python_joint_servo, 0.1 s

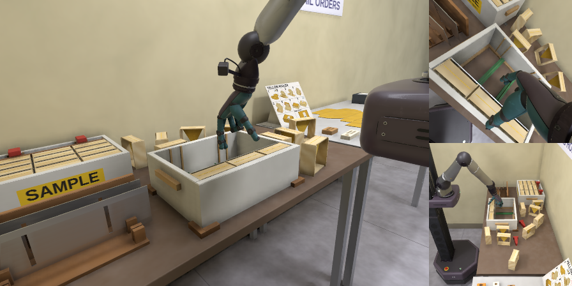R joints 28 47 39 112 116 -24 -133, 477 54 943, -36 -2 -93, 92 17 -35, 96, tips 15 -11 123, 24 105 125, 6 104 126, -10 40 71, -22 38 64. Torso joints 796. Base. Camera 20 496 1145, 75 -59 -31, -63 -78 -5
arm.servo_j([0.487, 0.814, 0.674, 1.963, 2.024, -0.416, -2.327])
arm.gripper.move(0.096)
arm.move_thumb(0.015, -0.011, 0.123)
arm.move_index(0.024, 0.105, 0.125)
arm.move_middle(0.006, 0.104, 0.126)
arm.move_ring(-0.010, 0.040, 0.071)
arm.move_little(-0.022, 0.038, 0.064)
torso.move(0.796)
base.move(0.000, 0.000, 0.000)

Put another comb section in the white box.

arm.move_thumb(0.015, -0.012, 0.123)
arm.move_middle(0.007, 0.106, 0.126)
arm.move_ring(-0.010, 0.040, 0.066)
arm.move_little(-0.021, 0.039, 0.059)
